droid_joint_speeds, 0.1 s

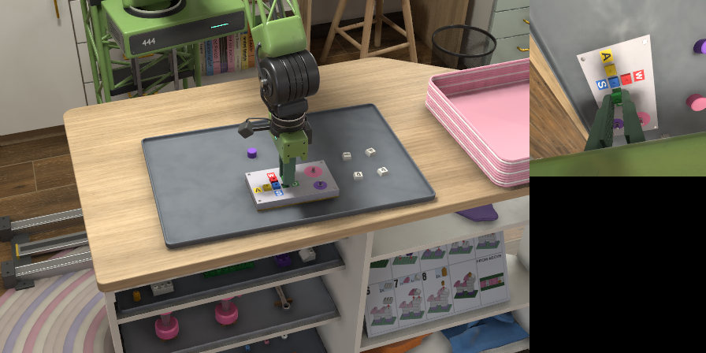R joints 1 44 101 0 35 -80, 878 -18 40, 0 0 -100, -98 19 0, 14. Torso joints 588. Base. Camera 1921 -579 1004, -70 34 -63, 44 90 0

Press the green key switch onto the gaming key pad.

[0.00, 0.01, 0.01, 0.00, -0.01, 0.01, 1.00, -0.001, 0.000, 0.000, 0.00]
